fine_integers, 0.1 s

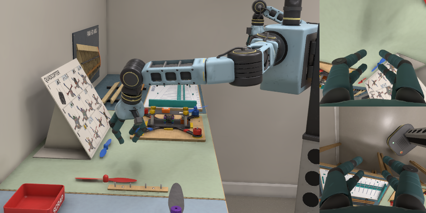R 325 -422 255, 0 0 -100, -70 71 0, 42, tips 19 -29 131, 19 29 131, -19 29 131, -19 -29 131. L 363 583 94, 27 -21 -94, 60 80 -1, 25, tips 18 21 132, 19 -20 131, -19 -21 131, -19 21 131. Base. Camera -367 1554 509, 51 -82 -26, -84 -54 2
32522,-42203,25477,-11911,29052,-35,4196,1858,-2916,13060,1857,2900,13136,-1857,2900,13136,-1857,-2896,13137,36271,58338,9418,8775,26645,-1664,2504,1845,2078,13155,1857,-2046,13118,-1857,-2092,13131,-1857,2057,13104,0,0,0

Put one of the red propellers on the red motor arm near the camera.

32534,-42228,25463,-11908,29049,-24,4200,1858,-2990,13116,1857,2935,13141,-1857,2935,13141,-1857,-2932,13142,35594,65290,9041,1218,27951,-234,2491,1845,2096,13160,1857,-2055,13113,-1857,-2100,13126,-1857,2061,13099,4,2,-1
